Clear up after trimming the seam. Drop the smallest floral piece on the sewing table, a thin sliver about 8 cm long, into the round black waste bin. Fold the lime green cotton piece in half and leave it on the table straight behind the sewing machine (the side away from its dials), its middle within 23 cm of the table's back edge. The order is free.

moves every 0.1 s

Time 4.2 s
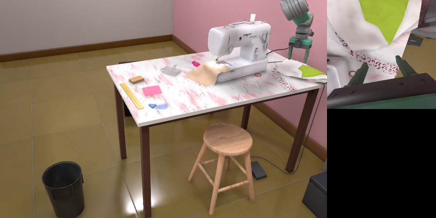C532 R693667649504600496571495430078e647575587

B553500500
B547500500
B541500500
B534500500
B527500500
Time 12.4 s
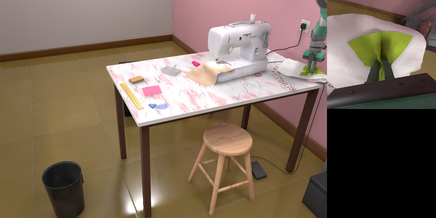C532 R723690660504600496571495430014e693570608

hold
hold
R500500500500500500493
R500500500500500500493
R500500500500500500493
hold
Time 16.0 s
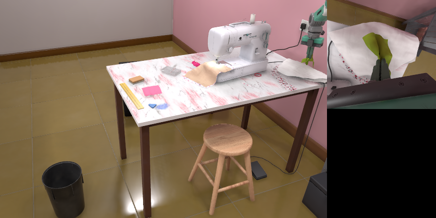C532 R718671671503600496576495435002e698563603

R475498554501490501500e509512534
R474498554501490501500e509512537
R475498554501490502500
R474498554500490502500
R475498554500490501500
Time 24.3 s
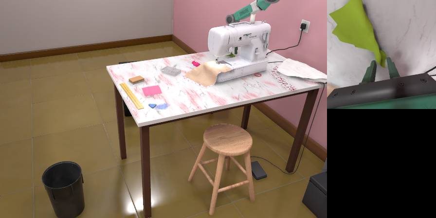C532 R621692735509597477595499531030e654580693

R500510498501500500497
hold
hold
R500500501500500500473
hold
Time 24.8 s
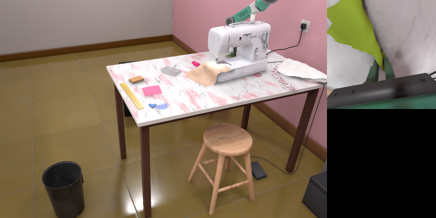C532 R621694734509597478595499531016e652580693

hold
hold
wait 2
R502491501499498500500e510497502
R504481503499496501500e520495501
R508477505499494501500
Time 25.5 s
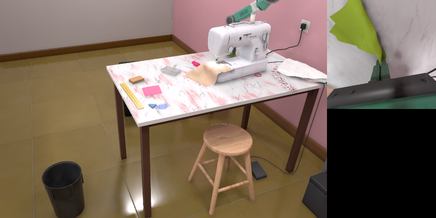C532 R621692735509597477594499533002e656579694

R510478504499492501500
R512483506499490499500
R515488507500488498500
R510494505500491499500
hold
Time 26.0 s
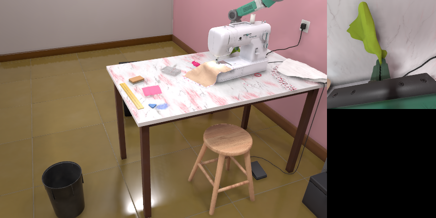C532 R628683738513597479587499549002e663577694

hold
hold
hold
R502506500497499507500
R504513501495499514500
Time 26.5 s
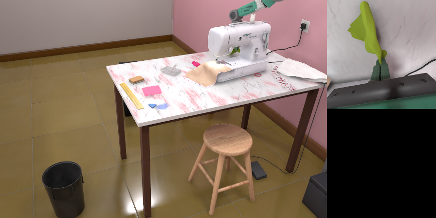C532 R628684738508597476587506550002e663577694

R507516502494499517500
R507514502494498516500
R508512503496497514500
R509511504497496511500
R510511505498496508500
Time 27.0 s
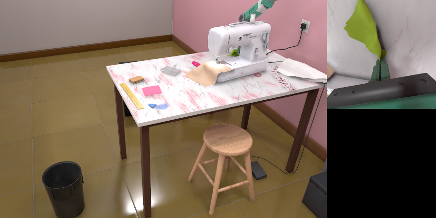C532 R633691739486594468580530552002e657577696

R508508505499496507500
R505504502
hold
hold
hold
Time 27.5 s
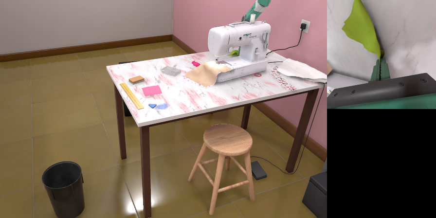C532 R634693740482593467577534554002e648575701

R500500500500500501512
hold
hold
hold
R500499500500500499508
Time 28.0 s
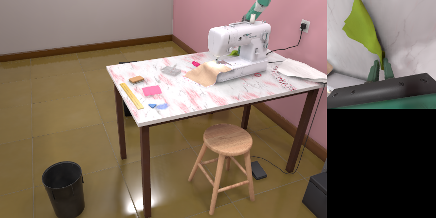C532 R634693740481593467577535554021e648575701

R501493502500502496500
R501486503501506492508
R499485503503513490500
R496489501503520490510e531503484
R494492501504526491500
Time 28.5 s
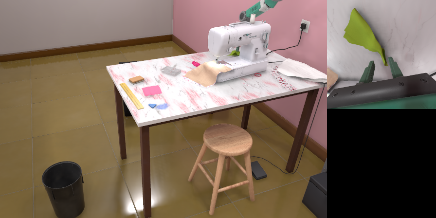C532 R633687741489596473590521537040e663577694

R493494503504529491509
R493495502505530491500
R492495502505531491509
R493495502505530491500
R493496502504528491500e501505491
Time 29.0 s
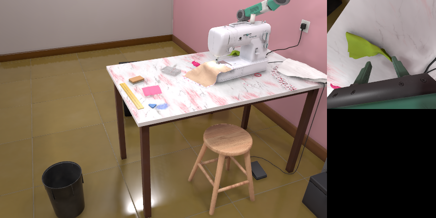C532 R630684742494599486599504487058e668580686

R496497501503519494500
R499499500501509497500
hold
hold
hold
Re502497503
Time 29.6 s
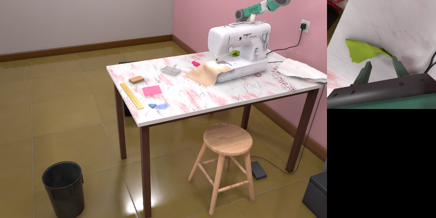C532 R629684743497599488597500475058e668581685

Re506492509
Re509487515
Re509484519
Re507485517
hold
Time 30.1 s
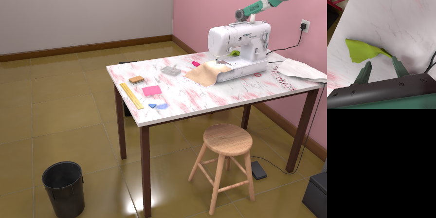C532 R629684743497599489597500475058e672575692

hold
hold
hold
R500506498504511498509
R500513496507522497512
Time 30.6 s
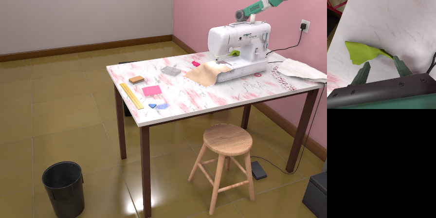C532 R629685743497600490595500470066e672575691

R499519494507522497500
R499519497505515498500
R500518499503507499500e489505499
R500516499501503500500e489503503
R501510501
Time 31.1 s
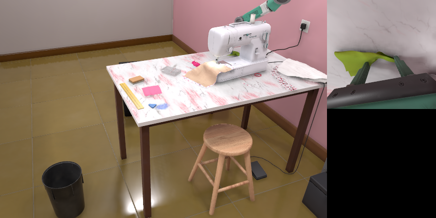C532 R629695741499600498586500448070e668579688

R500504500
hold
hold
hold
R500501500
R500502500
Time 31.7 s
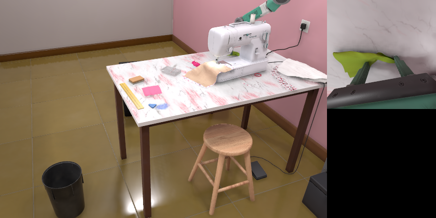C532 R629695741499600498586500448070e667580688

R500503500
R500503500500499500508
R502503500500494500500
R505503501500490500512
R507503501500487499500
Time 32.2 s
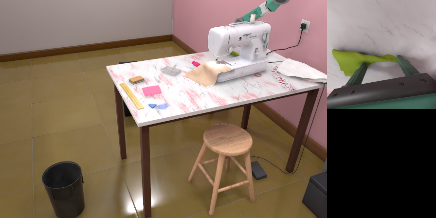C532 R630696742499600498590500456085e666580688

R508502502500486499507
R508502502500486500500
R507502503500487500508
R508502504500486500500
R507502504500487500500
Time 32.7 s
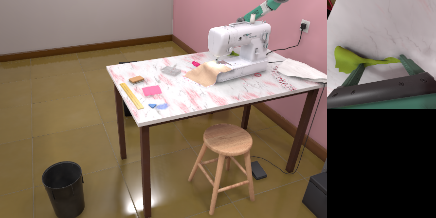C532 R633696743499600498598501479100e667578690

R505502502500491500500
hold
hold
R501502500
hold
R500495500
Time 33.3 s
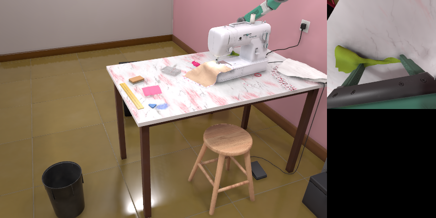C532 R634696744499600498599501484100e667578691

R501487500501500499500
R502478503
R503472506501501500500
R504468513500501500500e519487505
R506465520498502501500
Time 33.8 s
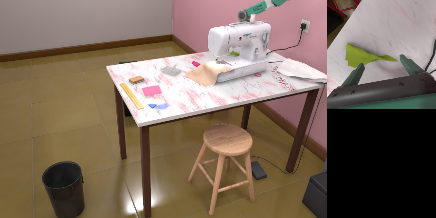C532 R635683747500600499599500483100e676574690

R507464526496502501500
R508466525496502502500
R506472521497502502500
R505479516498501501500
R502488510
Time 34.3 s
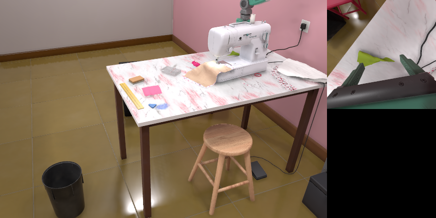C532 R638668758498600494598501480100e679568697

R501495505499500500500
hold
hold
hold
R513501502500502500485e506497500
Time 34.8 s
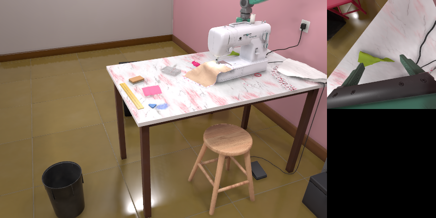C532 R639668759497600493598501480100e678567698

R528501505501504500460e510496497
R545501504501506499462e516496492
R552502498501507499465e521497486
R556503489500508499500
R554502479500508500500
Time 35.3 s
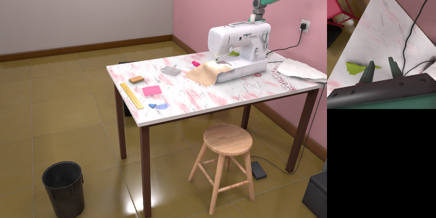C532 R663669757498600494595500468040e687565692

R548502469501507500500
R544502462501507499500e532500457
R538502456501508499500e530498455
R534502453500508499500e527498452
R531502448500508499500e523498449
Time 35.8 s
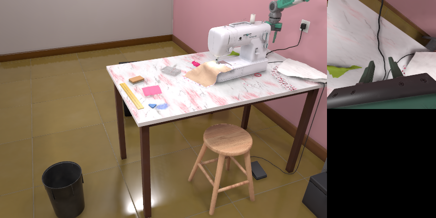C532 R683669736498600497590500456040e703565670

R529502448500508499500e520496449
R528501448500508500500e516494449
R527502448500508500500e513493450
R528501447500507500500e511491450
R527501448500507499500e508489452
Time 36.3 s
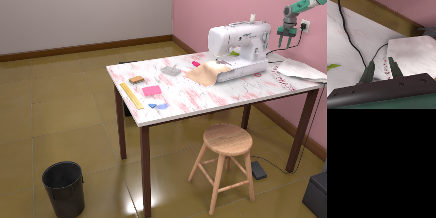C532 R697670710498600498583500444040e711562644

R528501448500508499500e505488453
R527502447501508500500e503487454
R526502446501508500500e500486455
R522502445500508499500e497486456
R516503444500508499500e487493451
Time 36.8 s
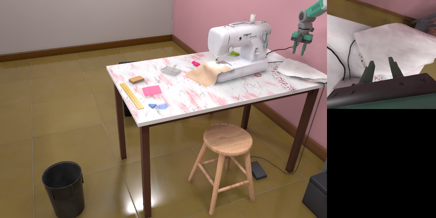C532 R709671685499600499575500434040e712556620

R508504444500507500500e479498448
R493505448500507500500
R481505455501507499500
R476505470501506499500
R478504483500504500500
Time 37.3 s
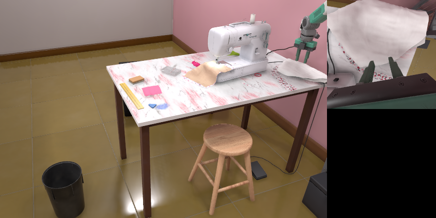C532 R704673660500600501566500425040e701555598

R487502495
hold
hold
hold
R500500500
B494500500
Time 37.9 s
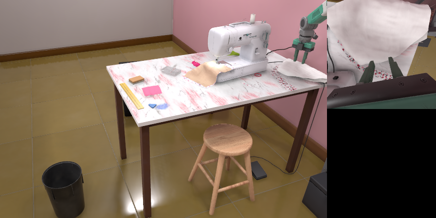C532 R702673660500600500566500424040e699556596

B485500500
B474500500
B464500501
B455500501
B447500501
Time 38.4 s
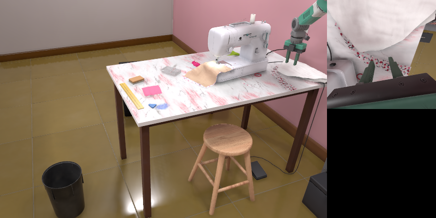C532 R684673653500600500566500425040e684556591

B441500500
B438500501
B435500501
B434501501
B435501501
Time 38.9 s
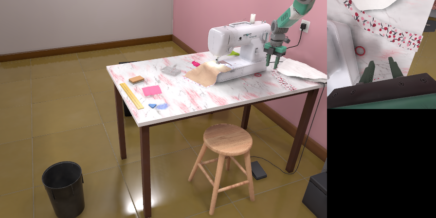C532 R651673641500600500566500425040e652556578

B438500501
B443500500
B448501500
B455501501
B464500501
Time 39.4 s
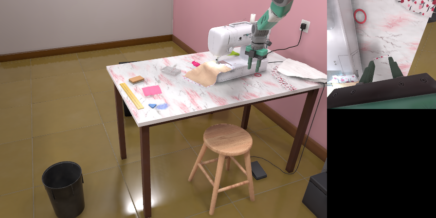C532 R623674630500600500566500425040e623556568

B474500500
B485500500
hold
hold
hold
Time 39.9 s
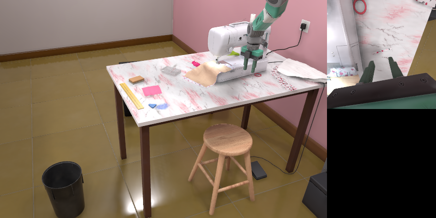C532 R619673628500600500566500425040e616556565

hold
hold
R501510500
R502521500500499500500e490516506
R501531501500498500500e484524508
R501534500500498500500e486524512
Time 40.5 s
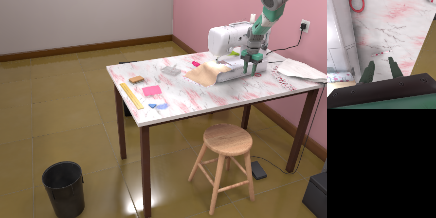C532 R619681628500600500567500426040e613561567

R502532500e490520514
R502526500500499500500e487519511
R501522500e483519507
R500518500
R500511500
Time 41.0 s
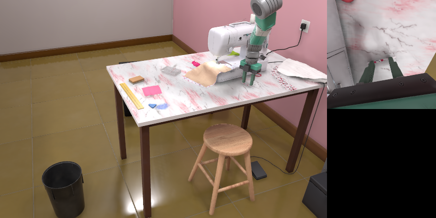C532 R620694628499600500568501427040e607571572

hold
hold
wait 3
R500501500
R500502500
R500502500
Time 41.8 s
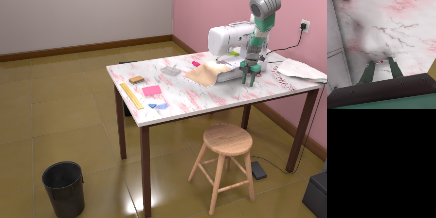C532 R620695628500600500568500427040e606571573

R500501500500500500489
hold
R500501500
hold
R500502500500500500490
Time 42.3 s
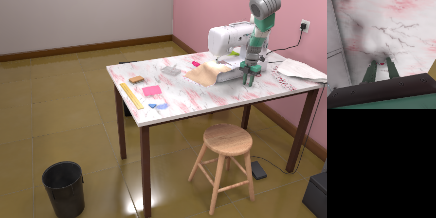C532 R620696628500600500568500427029e606571573

R500502500500500500490
R499502500500500500497
hold
hold
hold
R499501500500500500492
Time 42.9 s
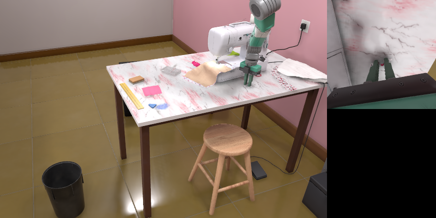C532 R620696628500600500568500427016e606572573

R499502500500500500492
R500502500500500500495
hold
hold
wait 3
R500491500
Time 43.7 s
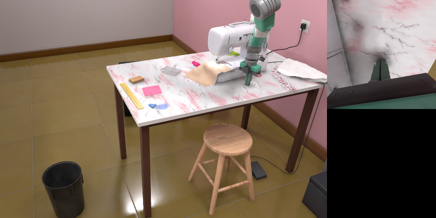C532 R620696628500600500568500427001e606572573

R500480500
R502468497
R503461494
R504459489
R505463487
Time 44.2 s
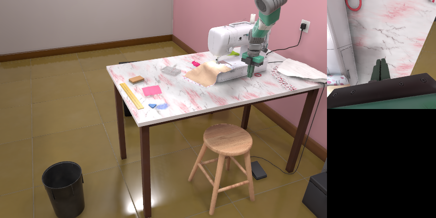C532 R621680626500600500568500427001e609563563

R504472488
R503481492
R501490496
R501496498
hold
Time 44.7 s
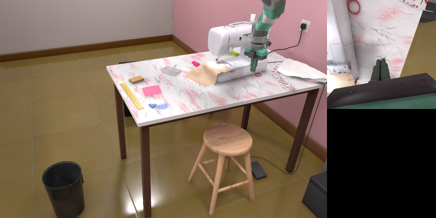C532 R622671622500600500568500427001e610556558

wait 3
B499500500
B496500502
B491500504
B486500506
B482500508
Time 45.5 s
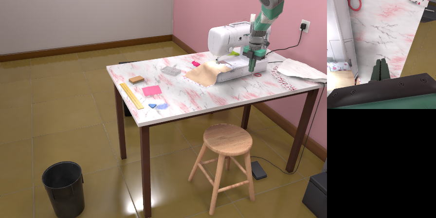C532 R619671622500600500569500428001e607556557

B478501510
B473501512
B468501514
B464502515
B461502517
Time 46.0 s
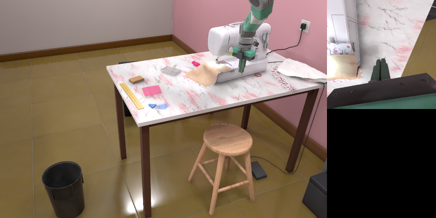C532 R603671620500600500572500431001e595556554

B457503519
B452504521
B448505522
B446506523
B443508525
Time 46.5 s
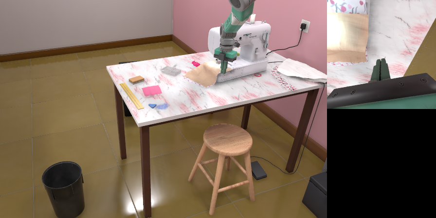C532 R580671615500600500577500436001e574556549

B440509526
B438510526
B435513527
B433515529
B432516530
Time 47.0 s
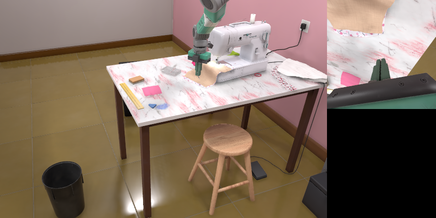C532 R541671608500600500584500445001e545556543

B431517530
B431520530
B430522531
B430523531
B431525530
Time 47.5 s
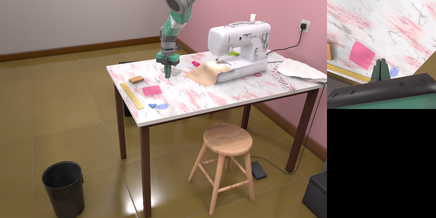C532 R500671600500600500590500456001e512556536

B431527530
B433528530
B435529530
B436531530
B439531529
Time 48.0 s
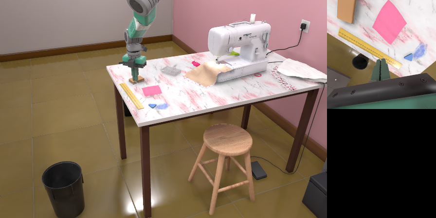C532 R458671592500600500594500466001e477556529

B441531528
B444531527
B447532527
B450531526
B452530524
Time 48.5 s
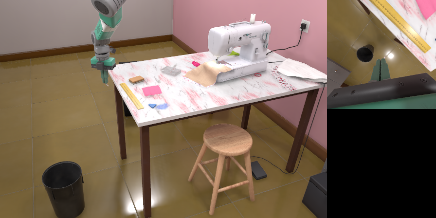C532 R425671586500600500597500476001e447556524

B456529522
B460529521
B464527520
B467524518
B470523516
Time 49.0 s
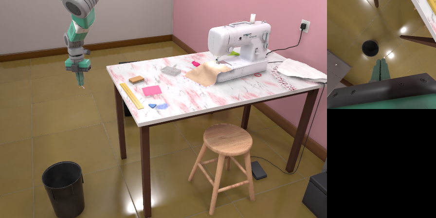C532 R393671579500600500599500484001e423556521

B474521515
B478518513
B482515511
B485513508
B489510506
